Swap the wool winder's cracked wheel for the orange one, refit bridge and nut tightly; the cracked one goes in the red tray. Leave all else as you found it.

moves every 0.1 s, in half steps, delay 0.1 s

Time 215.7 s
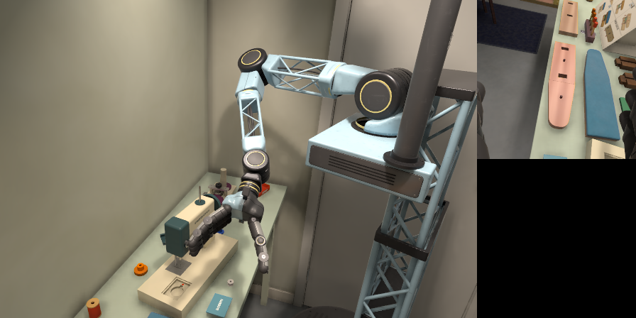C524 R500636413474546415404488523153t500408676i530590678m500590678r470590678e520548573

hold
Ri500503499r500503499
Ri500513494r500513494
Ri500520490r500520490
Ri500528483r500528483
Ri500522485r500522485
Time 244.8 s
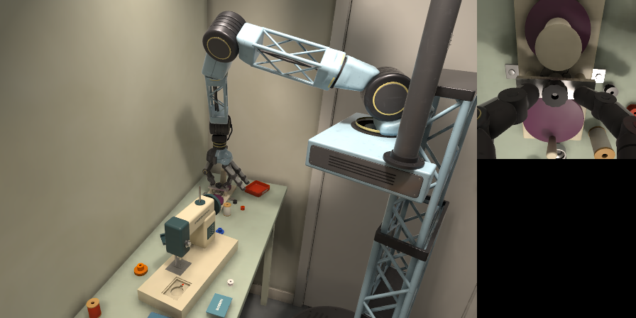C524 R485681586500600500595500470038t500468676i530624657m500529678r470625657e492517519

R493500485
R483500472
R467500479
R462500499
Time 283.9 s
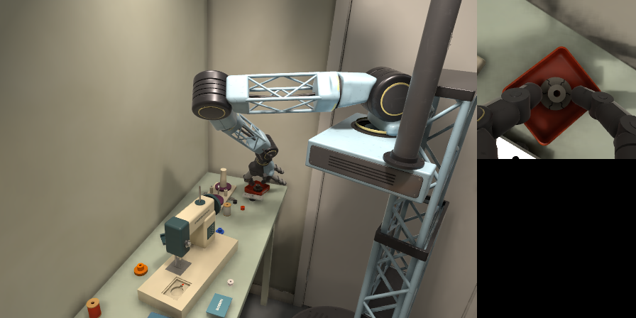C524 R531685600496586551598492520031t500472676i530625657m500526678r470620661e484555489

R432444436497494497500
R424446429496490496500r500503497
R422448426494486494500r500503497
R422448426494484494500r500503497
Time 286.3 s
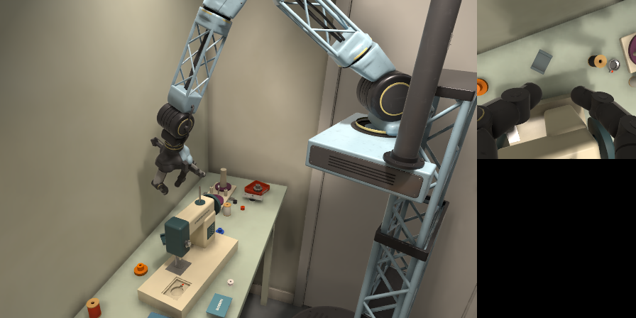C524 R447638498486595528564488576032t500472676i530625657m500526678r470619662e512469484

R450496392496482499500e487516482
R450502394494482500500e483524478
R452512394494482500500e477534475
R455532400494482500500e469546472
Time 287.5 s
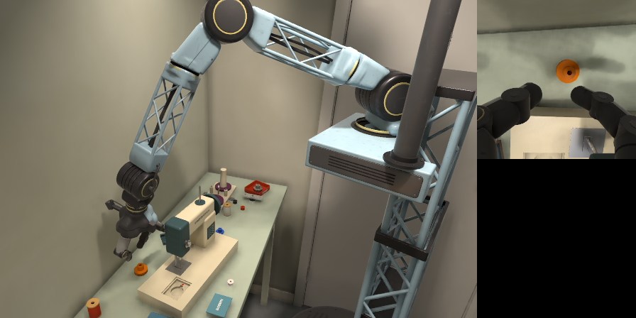C524 R427671454482597518542491590032t500472676i530625657m500526678r470619662e494502467

Re497512492
hold
hold
hold
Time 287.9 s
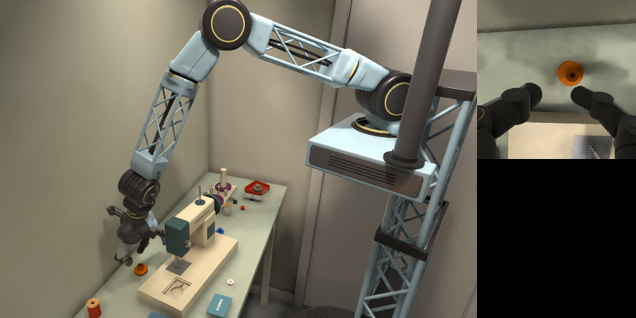C524 R427674454482597517542492590032t500472676i530625657m500526678r470619662e493506465

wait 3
R502510513
R503524525
R505544541501498501500
R503556545
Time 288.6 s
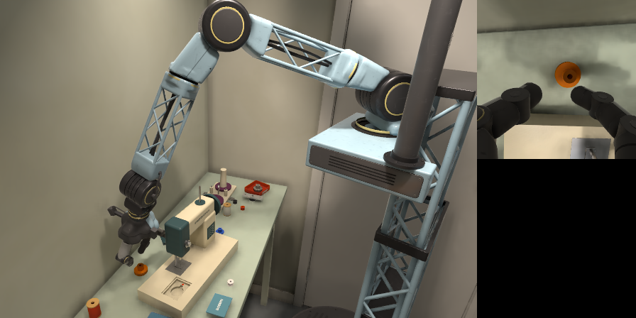C524 R427676456481597517542492590032t500472676i530625657m500526678r470619662e492507466

R505560532
R502558518499498501500t500501500m500498500
R501544504t500504500m500495500
R500530500m500495500
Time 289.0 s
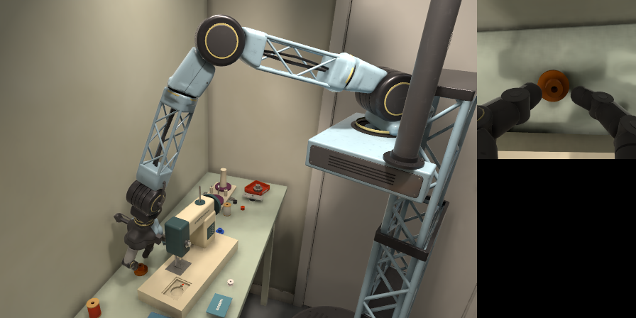C524 R428688463481597517541492591031t500472676i530625657m500526678r470619662e490516466

R500514500501500501500t500504500m500495500
Rt500504500m500495500
Rt500504500m500495500
Rt500504500m500494500
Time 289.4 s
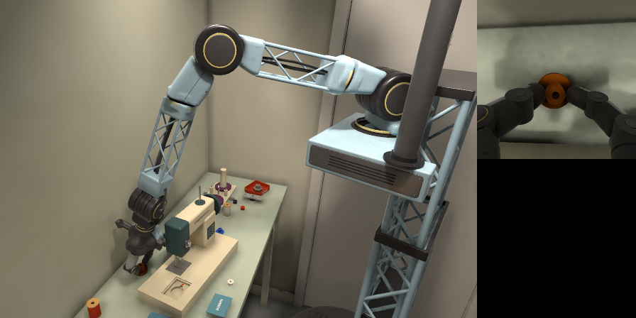C524 R428692463480596517540492591021t500476676i530625657m500520678r470619662e489520464

Rt500502499i500499501m500496498
R501490499t500506498i500495505m500489496r500503498
R501476499t500510496i500493506m500483492r500499501
R500448500t500511496i500493506m500483493r500494504
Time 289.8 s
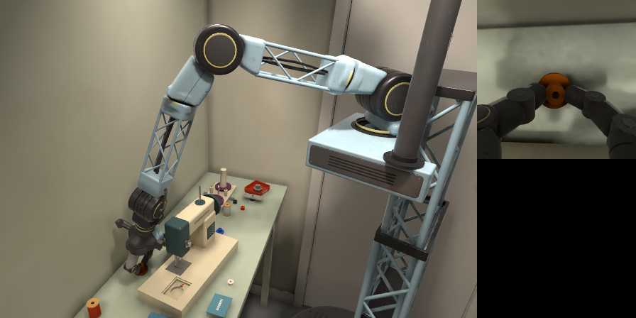C524 R428691463480596518540492591018t500477676i530624658m500518678r470619662e489519464

R503420503t500512496i500492506m500483493r500491507e517432520
R504396507500502500500i500492506r500492506e526410525
R510386510499504499500i500492506r500492505e530404532
R513384515500508497500i500492505r500496503e534404539
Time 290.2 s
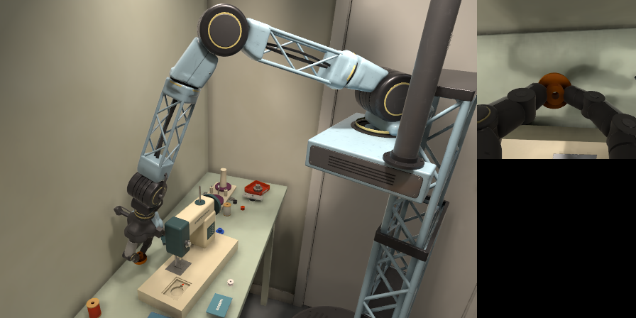C524 R428677463480596518541492591016t500478675i530614666m500517678r470612667e493507467

R516384521501510499500i500492505r500496502
R524388529501512499500i500494504r500496502
R530392538499514499500i500493504r500498501
R539402549499516499500i500496502r500496502
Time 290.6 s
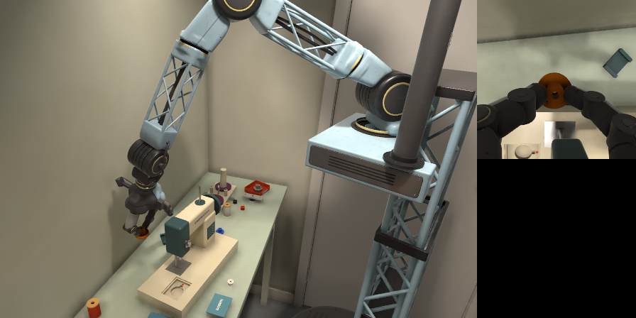C524 R431654467481596519546492588016t500478675i530605672m500517678r470605671e501487473

R547410560499516499500i500498501r500495503e554418536
R557426570501516499500i500498501e553426532
R564440577501516499500e550436535
R567458586500518497500e544446538
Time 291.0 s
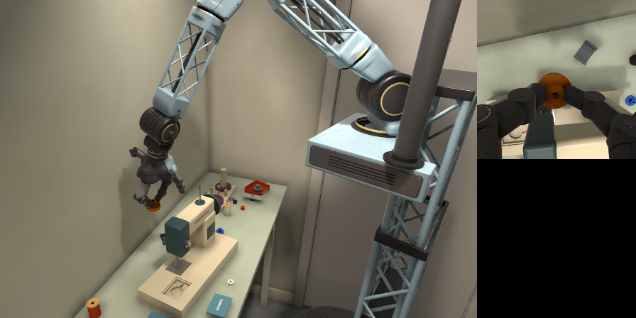C524 R440636478483596520555492583016t500478675i530601674m500517678r470601674e511470481

R567468591500516497500e543454536
R567476594501516499500
R566484596501516499500
R563492601500516500500
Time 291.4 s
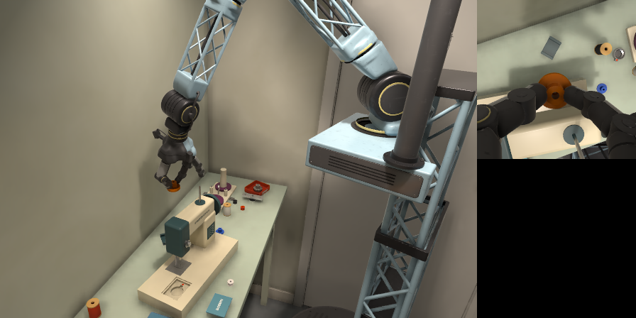C524 R454629496485596522564492576016t500478675i530599675m500517678r470600675e520460488

R559502603500516500500
R555512604501516499500e507496535
R550522603500516497500e497506534
R545532603500516497500e488514533
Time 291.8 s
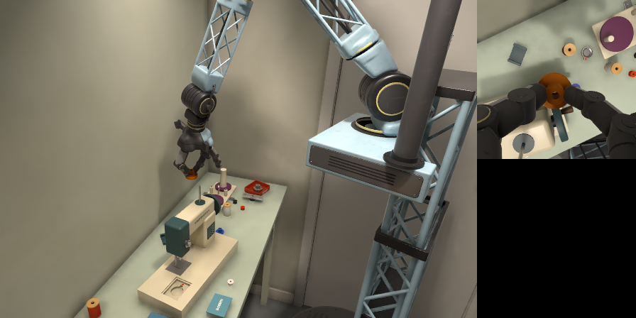C524 R466629516488596524572492569016t500478675i530599675m500517678r470600675e524457496

R541540604500516500500e481524537
R536546603501516501500e472532537
R533552600501516499500e468542538
R528558597501516499500e462550539
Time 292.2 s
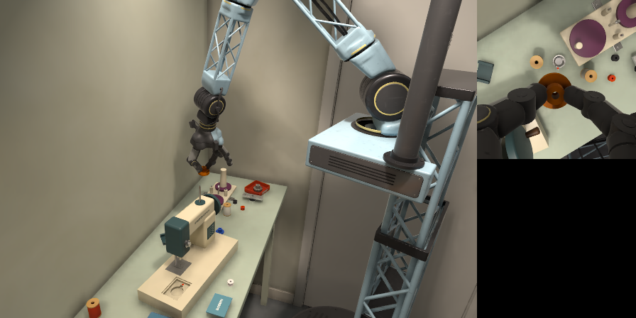C524 R474636537491597525579492560016t500478675i530599675m500517678r470600675e521461504

R522566595500516500500
R518568593501514501500
R518570593501516501500
R515570590501514501500
